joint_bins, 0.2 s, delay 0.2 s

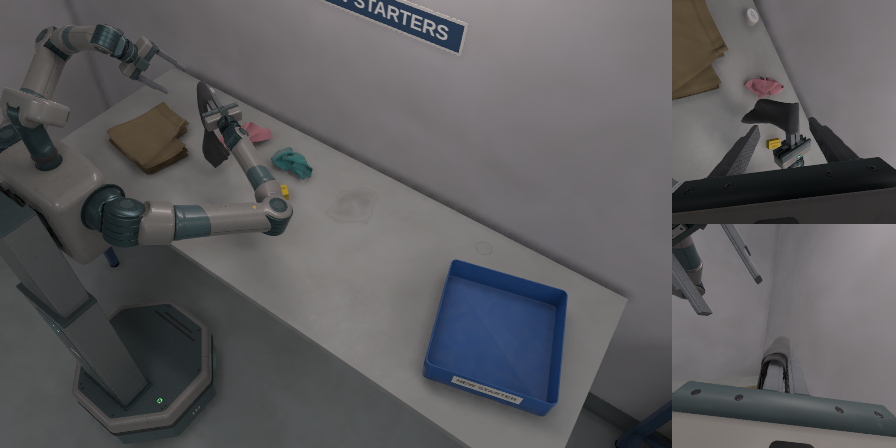R joints 65 33 -74 104 -155 -1 -135, 678 84 364, 38 92 14, 92 -38 0, 4. L joints 99 40 -63 126 79 -95 151, 582 122 453, 59 -25 -77, 71 -30 64, 90. Torso joints 755. Base. Camera -326 -1199 1565, 51 36 -78, 59 -81 2

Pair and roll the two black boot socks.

127 128 129 128 132 128 132 0 128 128 128 128 128 128 128 178 128 128 128 128
